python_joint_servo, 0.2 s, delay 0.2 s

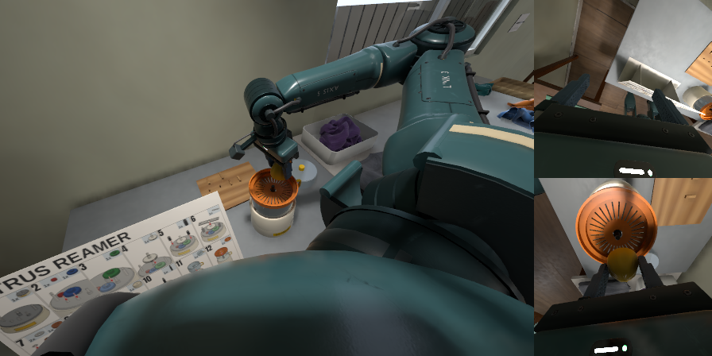R joints 122 68 -124 134 -91 93 -25, 321 -311 1040, 0 -26 -97, 100 -3 0, 52. L joints 114 45 -86 73 -79 115 -149, 505 313 1253, 0 0 -100, 0 -100 0, 110. Torso joints 459. Base. Head -42 48. Camera 88 -53 1385, 50 -45 -74, -67 -74 0
right.servo_j([2.130, 1.179, -2.163, 2.345, -1.588, 1.618, -0.439])
right.gripper.move(0.052)
left.servo_j([1.989, 0.785, -1.497, 1.266, -1.383, 2.008, -2.607])
left.gripper.move(0.110)
torso.move(0.459)
base.move(0.000, 0.000, 0.000)
head.move(-0.734, 0.838)

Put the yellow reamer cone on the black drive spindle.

right.servo_j([2.089, 1.208, -2.192, 2.360, -1.646, 1.595, -0.395])
right.gripper.move(0.042)
